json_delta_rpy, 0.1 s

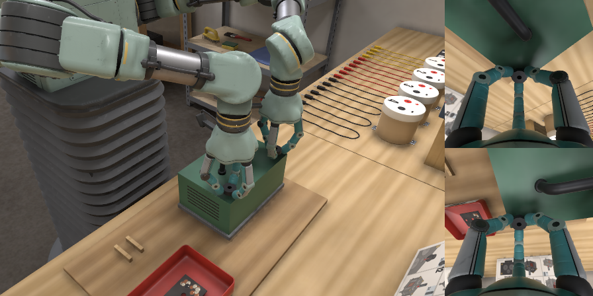R 556 -35 143, 0 0 -100, 64 77 0, 23, tips 0 -19 147, 18 10 147, -16 9 147. L 554 137 142, 0 0 -100, -97 24 0, 22, tips 0 19 146, 15 -10 146, -17 -10 147. Base. Camera 869 -458 632, -50 63 -60, 77 63 2

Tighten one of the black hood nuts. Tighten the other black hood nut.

{"right": {"rotation": {"roll": 0.0, "pitch": -0.2, "yaw": 8.7}, "grip": 0.18, "thumb": {"thumb_x": 0.0, "thumb_y": -1.5, "thumb_z": -0.3}, "index": {"index_x": 1.8, "index_y": 0.3, "index_z": -0.2}, "middle": {"middle_x": -0.9, "middle_y": 1.0, "middle_z": -0.1}}, "left": {"position": {"x": -0.3, "y": -0.3, "z": 0.4}, "rotation": {"roll": 0.0, "pitch": 0.0, "yaw": 8.6}, "grip": 0.18, "thumb": {"thumb_x": 0.0, "thumb_y": 1.4, "thumb_z": 0.1}, "index": {"index_x": 1.4, "index_y": -0.9, "index_z": 0.2}, "middle": {"middle_x": -1.1, "middle_y": -0.9, "middle_z": 0.2}}}
